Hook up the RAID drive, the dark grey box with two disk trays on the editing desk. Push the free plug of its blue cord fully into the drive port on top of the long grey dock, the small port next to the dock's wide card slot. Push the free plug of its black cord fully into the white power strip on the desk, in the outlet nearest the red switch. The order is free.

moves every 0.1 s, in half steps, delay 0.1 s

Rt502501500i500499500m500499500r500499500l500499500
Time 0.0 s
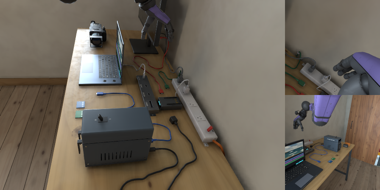C539 R525572445500600500598500519093t515490622i521603619m504605623r487605619l472601598e433540454

Rt500501500i500486504m500487501r499500499l500490505
Ri500482504m500481502r499488503l497490505
Ri502491503m499484502r497481504l495488505
Ri502489502m499488502r497481503l497484505
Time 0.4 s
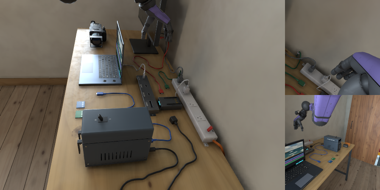C539 R525572445500600500598500519084t515491622i521590623m504591624r487600621l470593603e433540454

Ri501490501m499489501r499481502l498483504
Ri500488501m500488501r501481500l500484503
Ri499488500m500487500r502481499l503484501
Ri499489500m501487499r502481497l505485500
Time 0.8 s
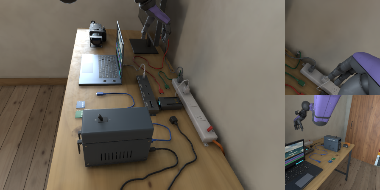C539 R525572445500600500598500519072t515491622i523579624m503577626r485575623l467574608e433540454

Ri499490500m501486498r502482496l506486499
Ri499491499m501486497r502482494l506486497
Ri499488498m500489498r502483493l506486496
Ri499489498r502484492l505486495
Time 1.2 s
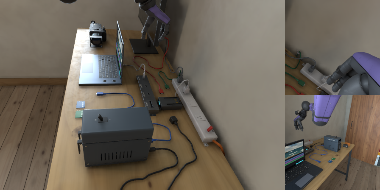C539 R525572445500600500598500519057t515491622i521566623m504561624r488552618l474556606e433540454

Rr503484490l505487494
R501506492502506500500r503485489l505488493
R500516478504512502500r503488490l505491494
R499530462508522501500r501492492l504494495
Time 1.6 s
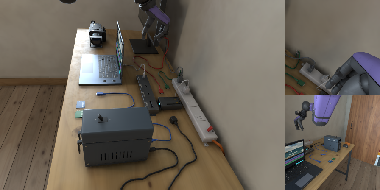C539 R525573444500600500599500516050t515491622i521557621m504556623r491533607l479539599e433540454

R498540448510530501500r500495493l503496496
R495550442510534503500r500497494l502498496
R493552436510536503500r500498495l502498497
R489554437510538505500r500498495l503498496
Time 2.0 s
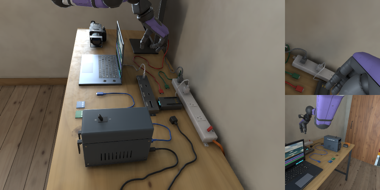C539 R524582434499600508600501496050t515491622i521557621m504556623r492527598l480534594e429544453

R487554437510538505500r500498494l503498496
R485554441508538505500r500498494l503498496
R483552443508538505500r500499494l503498496
R482552447509538507500r500499494l503499496
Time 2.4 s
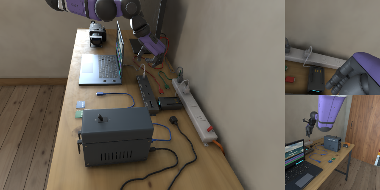C539 R522592421498599516595507469050t515491622i521557621m504556623r492524592l481531589e425548453

R484548447507538507500r500499494l503499496
R482546449505540508500r500499494l503499496
R480544453505540508500r500500494l503499495
R478540456503538508500r500500494l502499495
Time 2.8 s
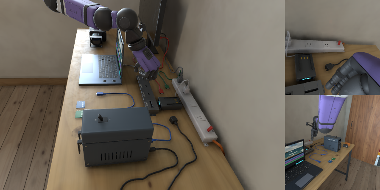C539 R518602411498597523583514445050t515491622i521557621m504556623r492523585l482529585e423550453

R474536456501538510500r500500495l502499495
R471532460499538510500r500501494l502499495
R465530463499538512500r500501495l503500495
R461526467499538512500r499501495l503500495
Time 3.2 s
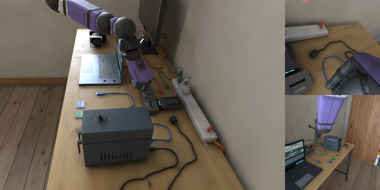C539 R513609402499597525564520426050t515491622i521557621m504556623r492524577l482528579e424550455

R457524469497538512500r499501495l502500495
R452522474497538512500r499501495l502500495
R446520478497538514500r499502495l502500495
R442518483499538514500l502500495
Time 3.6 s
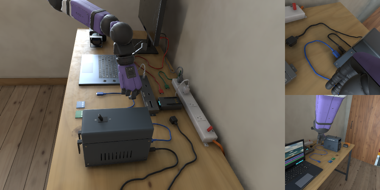C539 R503615396497597525540524411050t515491622i521557621m504556623r492525571l482528574e426550457

R441516485499538514500l502501495
R435516485499538514500l502501495
R433514487499538512500l502501495
R431516488501538512500r500500501l501501495
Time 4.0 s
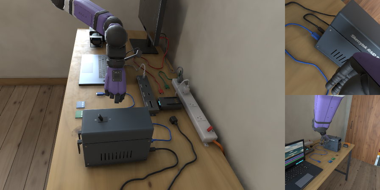C539 R490618392496596526512527404050t515491622i521557621m504556623r492526567l482528569e428548458

R426516484501538512500
R426516478503538512500
R420516476503538512500
R417514471503540510500l502500499
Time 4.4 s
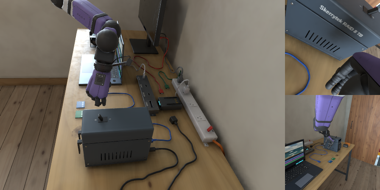C539 R474622389496596529484528405050t515491622i521557621m504556623r492526568l481529565e428547455

R411514467503540510500
R405514462503538508500
R400512458503538508500
R396510458503536508500
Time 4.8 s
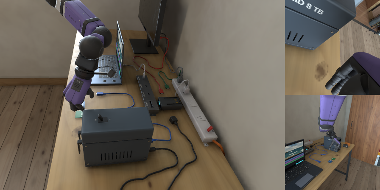C539 R456625382500595531457528414050t515491622i521557621m504556623r492526568l481529565e426544449

R396504456502534506500
R397504462502532506500
R399500466502532506500
R407498471502528504500
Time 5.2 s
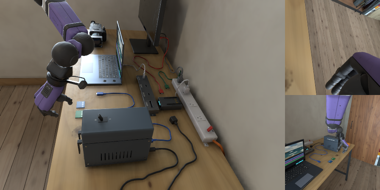C539 R434626373504594533436528428050t515491622i521557621m504556623r492526568l481529565e419543440

R418498477502524504500
R432498483502518504500
R447496486502514502500
R463498491500510502500
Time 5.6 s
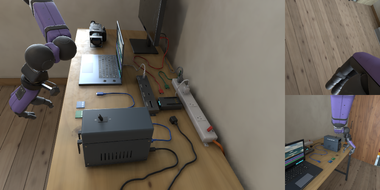C539 R419625369507594534425527440050t515491622i521557621m504556623r492526568l481529565e413542434

hold
hold
R500500500500500500500
R500500500
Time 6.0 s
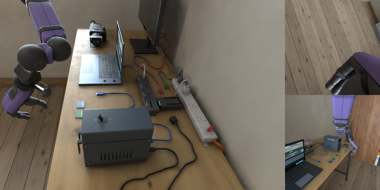C539 R415625368508594533423527443050t515491622i521557621m504556623r492526568l481529565e411541432

B502500500
B508500500
B517500500
B526500500
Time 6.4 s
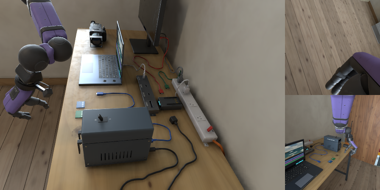C539 R417625368508594533423527443050t515491622i521557621m504556623r492526568l481529565e412541432

B534500500
B542500500
B549500500
B555500501
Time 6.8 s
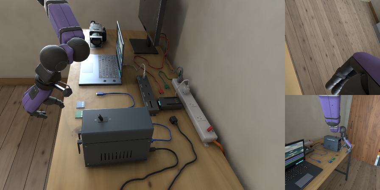C539 R431625371508594533423527443050t515491622i521557621m504556623r492526568l481529565e425541435

B560500501
B565500500
B569500500
B572500500
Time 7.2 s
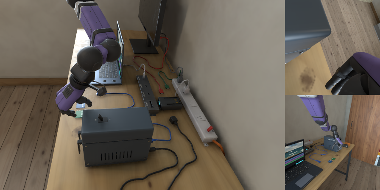C539 R457625376508594533423527443050t515491622i521557621m504556623r492526568l481529565e449541439

B574500500
B574500500
B574499501
B573499501
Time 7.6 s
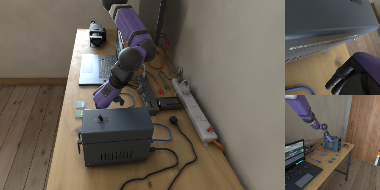C539 R483625381508594533423527443050t515491622i521557621m504556623r492526568l481529565e479541445

B571500500
B567500500
B563500500
B557500500
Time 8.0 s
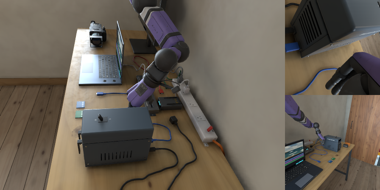C539 R516625387508594533423527442050t515491622i521557621m504556623r492526568l481529565e508541451

B552500500
B545500501
B538500501
B529500500
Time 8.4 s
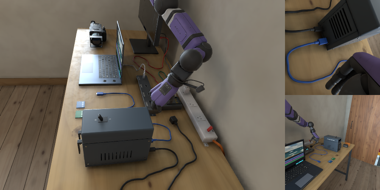C539 R537625392508594533423527442050t515491622i521557621m504556623r492526568l481529565e530541455

B521500500
B513500500
hold
hold
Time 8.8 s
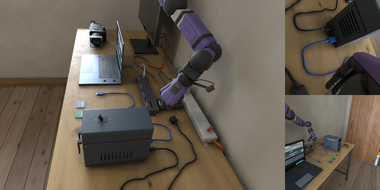C539 R544625393508594533423527442050t515491622i521557621m504556623r492526568l481529565e540541457

hold
hold
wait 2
R500506500e500506500
R500522500e500522500
